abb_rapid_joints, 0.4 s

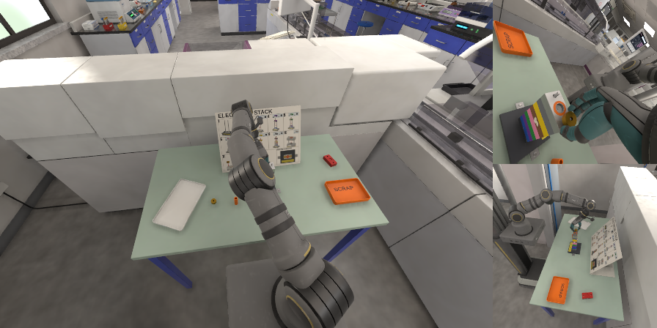R joints -30 62 -50 51 23 113 145, 503 28 207, 0 1 -100, -90 -43 0, 27, tips 13 20 104, 20 59 106, 5 59 106. Torso joints 591. Base. Head -8 48. Camera 18 148 761, 66 -9 -74, -14 -99 0
MoveAbsJ [-30.1,62.1,-50.3,50.9,23.2,112.9,144.8], vmax, fine, tool0;
g_MoveTo 26.7;
Set_thumb [12.8,19.6,104.2];
Set_index [20.1,59.2,105.8];
Set_middle [5.1,58.8,105.6];
Set_torso [590.6];
Set_base [0.0,0.0,0.0];
Set_head [-7.9,48.0];

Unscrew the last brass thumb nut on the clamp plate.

MoveAbsJ [-31.6,61.6,-50.5,52.1,21.5,111.8,142.5], vmax, fine, tool0;
g_MoveTo 16.0;
Set_thumb [12.8,23.6,105.1];
Set_index [20.1,52.2,105.8];
Set_middle [5.1,52.8,105.6];
Set_base [0.2,0.2,0.0];
